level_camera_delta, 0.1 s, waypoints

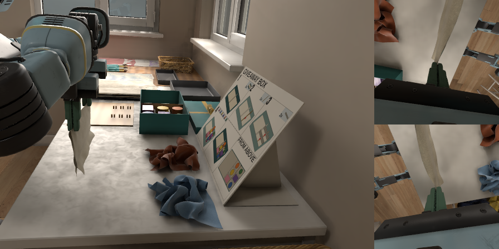R -244 280 688, -1 100 0, 99 1 14, 2. L -269 280 876, 0 100 0, -99 0 -15, 2. Base. Camera 444, 3 35 94, 100 -7 0

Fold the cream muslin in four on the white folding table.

R500500500500500500502 L501501500500500500502 B500499500
